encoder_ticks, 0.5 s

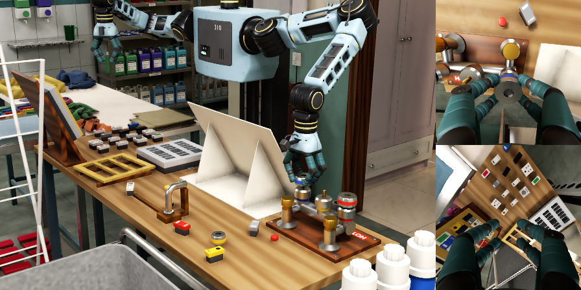R joints 142 100 -117 125 -82 114 74, 321 -399 355, 0 0 -100, -71 71 0, 27, tips 19 -22 131, 19 22 131, -19 22 131, -19 -22 131. L joints 54 123 -93 119 -88 52 -91, 202 532 137, -1 -1 -100, 8 -100 1, 27, tips 19 22 131, 19 -22 130, -19 -21 130, -19 22 130. Torso joints 845. Base. Camera 1207 1537 684, -56 -77 -31, -81 59 -1
3659,3185,718,3475,1116,3349,2892,27,19,-22,131,19,22,131,-19,22,131,-19,-22,131,2657,3448,995,3398,1052,2637,1012,27,19,22,131,19,-22,130,-19,-21,130,-19,22,130,845,0,0,2048

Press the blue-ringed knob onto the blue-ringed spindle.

3659,3185,718,3475,1116,3349,2892,27,19,-22,131,19,22,131,-19,22,131,-19,-22,131,2654,3439,987,3391,1046,2625,1015,12,18,7,126,21,2,120,-17,2,121,-17,-3,120,845,0,0,2048
